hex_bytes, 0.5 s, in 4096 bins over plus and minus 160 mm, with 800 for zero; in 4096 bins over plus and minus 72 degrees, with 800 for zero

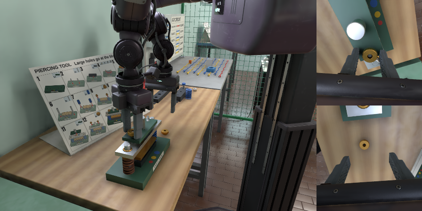R 14 320 741, 0 100 0, -94 0 35, 72. L -68 294 524, 0 100 0, 67 0 -74, 37. Base. Camera 427, 0 39 92, 100 0 0

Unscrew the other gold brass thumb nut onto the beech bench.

80080080080080080057B80080080080080180DD0F800800800
